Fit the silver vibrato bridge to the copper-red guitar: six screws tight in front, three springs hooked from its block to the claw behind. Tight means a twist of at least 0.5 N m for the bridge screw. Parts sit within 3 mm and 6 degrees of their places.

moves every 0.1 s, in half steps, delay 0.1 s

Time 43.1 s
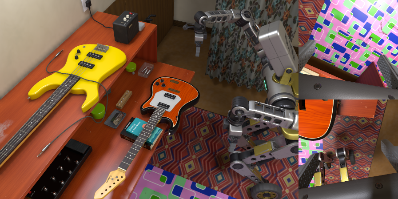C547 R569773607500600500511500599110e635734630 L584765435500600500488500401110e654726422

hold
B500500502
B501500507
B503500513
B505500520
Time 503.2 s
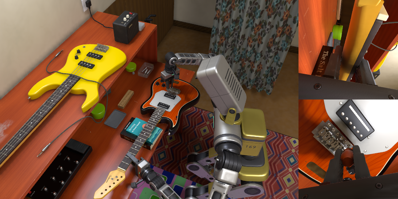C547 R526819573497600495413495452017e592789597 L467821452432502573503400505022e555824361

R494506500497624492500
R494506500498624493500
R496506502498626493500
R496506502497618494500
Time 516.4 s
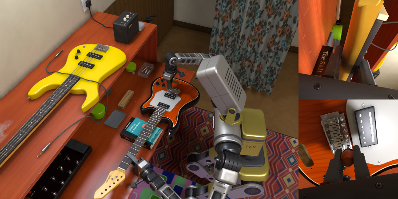C547 R526819574497600495455495411017e592788597 L467821452432501573503400505022e555824361

R499500507503382506500
R497500506503382506500
R496500504503382506500
R494500503503380506500
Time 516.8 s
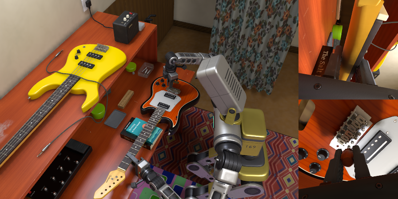C547 R526819575497600496541497409017e593788597 L467821452432501573503400505022e555824361

R496500502503380506500
R496500502503382506500
R494500500503382506500
R493500499502380504500
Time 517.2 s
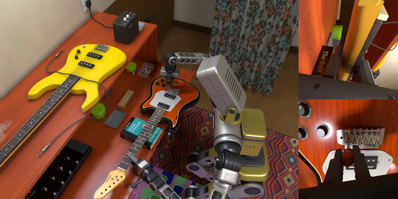C547 R525819576497600496599502486017e592788597 L467821452432501573503400505022e555824361

R494500497502380504500
R496500496503382506500
R496500496505382507500
R496500496503382506500
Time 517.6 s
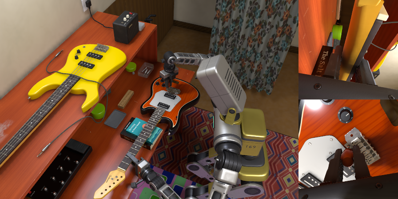C547 R524819575497600495580505560017e591790597 L467821452432501573503400505022e555824361

R498504496503382506500
R498506496503398506500
R499506499501480501500
R500506503498568496500
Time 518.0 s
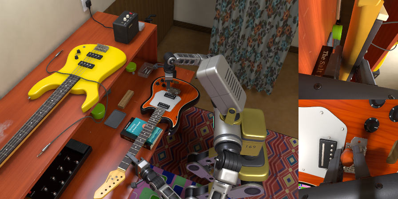C547 R524820574497600495497505600017e590790597 L467821452432501573503400505022e555824361

R502506504497610494500
R502506504495622493500
R503506503495624493500
R504506501497624494500
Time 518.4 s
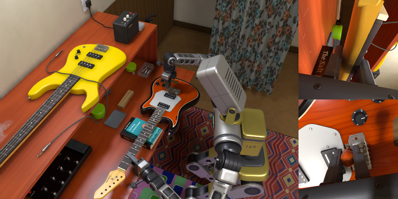C547 R524820575497600495558506581017e591790597 L467821452432501573503400505022e555824361

R504504501497624494500
R506504500495624493500
R504504498495624493500
R504504498498624493500
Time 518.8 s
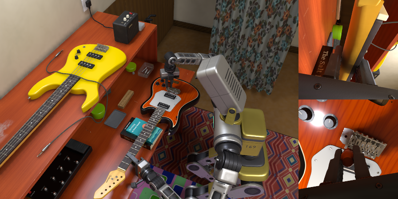C547 R525820576497600495600503505017e593789597 L467821452432501573503400505022e555824361

R504504496498624493500
R504504496497624494500
R503504494497622494500
R500504494498622493500
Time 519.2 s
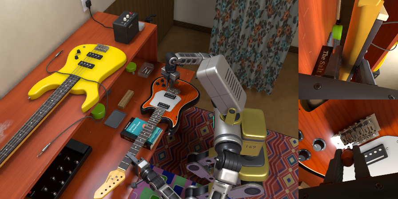C547 R526820575497600495566499425017e594788597 L467821452432501573503400505022e555824361

R500504494498624493500
R497504494497624494500
R497504494498624493500
R496504496498624493500
